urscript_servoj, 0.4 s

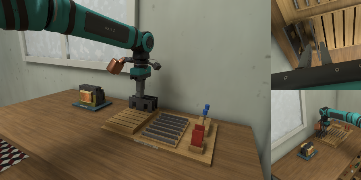R joints 36 17 83 0 79 -103, 684 -457 114, 0 0 -100, -92 40 0, 20. Camera -12 -509 324, 96 10 -27, 11 -99 1
servoj([0.6337, 0.3031, 1.4446, 0.0047, 1.3874, -1.7961])
rq_move(208)

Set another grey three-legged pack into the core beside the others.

servoj([0.6320, 0.3056, 1.4567, 0.0034, 1.3728, -1.7938])
